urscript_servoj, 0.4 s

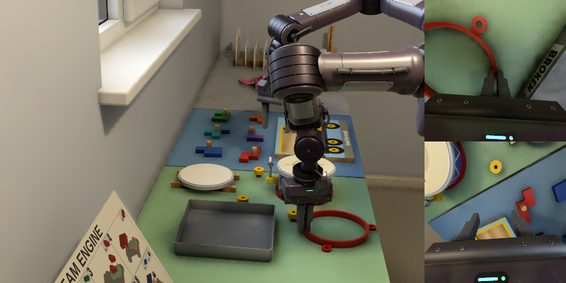R joints 103 36 -116 88 -72 11 59, 532 -207 129, 0 0 -100, 99 -14 0, 60. L joints 94 35 -127 118 -58 -12 -71, 351 144 18, 0 0 -100, 86 51 0, 6. Torso joints 688. Base. Camera 56 1448 745, 35 -86 -36, -92 -38 1
servoj([1.7934, 0.6324, -2.0203, 1.5403, -1.2554, 0.1837, 1.0334]) # right
rq_move(116) # right
servoj([1.6475, 0.6105, -2.2139, 2.0563, -1.0054, -0.2122, -1.2404]) # left
rq_move(242) # left
set_torso([0.688])
set_base([0.000, 0.000, 0.0000])

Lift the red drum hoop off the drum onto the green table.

servoj([1.6471, 0.6099, -2.2138, 2.0538, -1.0057, -0.2101, -1.2421]) # left
rq_move(127) # left
